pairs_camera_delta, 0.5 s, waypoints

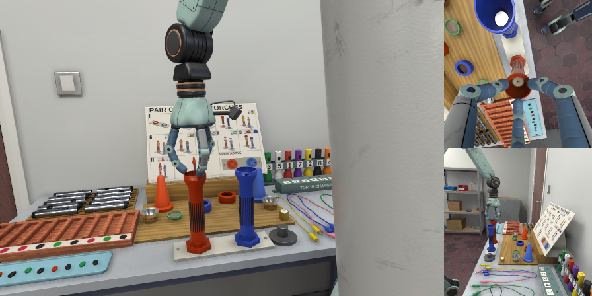R -58 41 579, 3 98 19, -55 17 -82, 35, tips 0 -25 146, 22 13 147, -23 13 146. Base. Camera 351, -3 -98 -19

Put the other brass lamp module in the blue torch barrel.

position x=+19 y=-19 z=+36 grip=+1 thumb thumb_x=+0 thumb_y=+0 thumb_z=+0 index index_x=+1 index_y=+0 index_z=+0 middle middle_x=+0 middle_y=+0 middle_z=+0 | base forward=+0 left=+0 turn_left=+0.0
